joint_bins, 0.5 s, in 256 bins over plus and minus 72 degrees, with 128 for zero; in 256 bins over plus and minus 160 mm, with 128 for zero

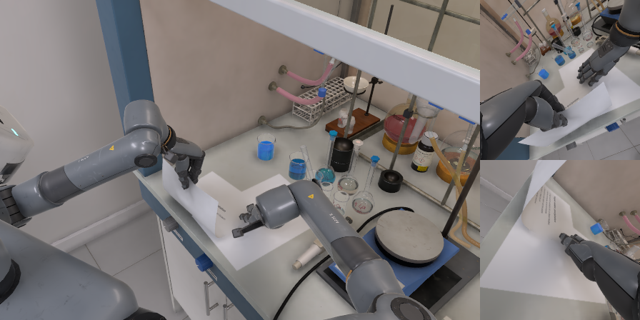R joints 52 54 -61 92 -121 52 -173, 578 -104 0, 4 -20 -98, 76 65 -9, 29, tips 58 103 74, 33 143 94, 6 154 101, -22 144 97. L joints 34 37 -32 120 37 -93 37, 548 99 130, -11 3 -99, -94 32 11, 0, tips 16 -39 125, 24 -53 126, 6 -50 126, -13 -48 120. Torso joints 709. Camera -49 -346 799, 69 35 -63, 46 -89 1

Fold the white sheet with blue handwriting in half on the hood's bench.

128 128 128 128 128 128 128 72 128 128 128 128 126 131 128 128 128 128 128 128 151 116 122 89 137 129 120 0 128 128 128 128 128 128 128 128 128 128 128 128 128
